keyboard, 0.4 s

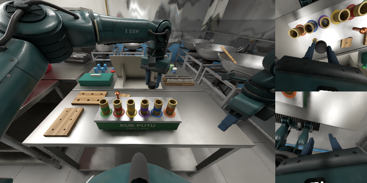R 304 273 176, 1 100 -1, 90 0 43, 50. L 70 238 364, -1 100 0, -85 -1 52, 39. Base. Head 1 38. Camera 468, 0 62 79, 100 0 0

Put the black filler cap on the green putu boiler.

L> d36 f35 w11 q13 x38
